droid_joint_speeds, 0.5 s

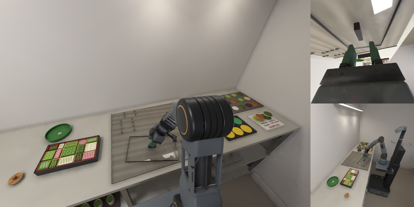R joints 9 15 128 44 43 -118, 428 29 84, 13 45 -88, -96 27 -1, 37. Torso joints 489. Base. Head -18 37. Camera 23 140 681, 76 -25 -60, -31 -95 0

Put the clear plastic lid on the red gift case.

[-0.01, 0.11, -0.01, 0.10, -0.08, -0.11, 0.61, 0.000, 0.000, 0.000, 0.000, 0.00, 0.00]
